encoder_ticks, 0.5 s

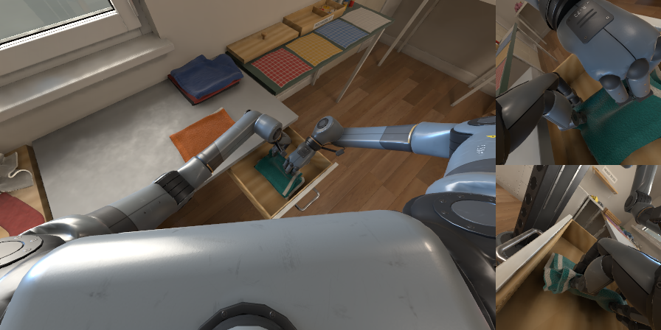R joints 49 68 -95 83 -39 62 48, 374 -216 710, -11 17 -98, -53 82 21, 3, tips 14 29 124, 23 46 123, 6 52 127, -13 48 121. L joints 35 -1 -41 66 -152 64 168, 475 -171 713, -8 15 -99, -53 83 17, 4, tips 15 -28 124, 24 -49 124, 6 -50 125, -13 -48 121. Torso joints 621. Base. Head -5 64. Camera 112 -6 1355, 44 -4 -90, -9 -100 0
2605,2824,965,2997,1609,2757,2597,3,14,29,124,23,46,123,6,52,127,-13,48,121,2444,2040,1581,2804,314,2778,3965,4,15,-28,124,24,-49,124,6,-50,125,-13,-48,121,621,0,0,2048,1992,2775

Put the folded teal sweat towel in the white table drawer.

2618,2817,942,2970,1628,2764,2574,0,20,58,113,22,33,117,6,40,121,-13,48,121,2476,2033,1561,2752,342,2742,3972,0,20,-59,113,23,-32,116,6,-40,120,-13,-48,121,621,0,0,2048,1992,2775
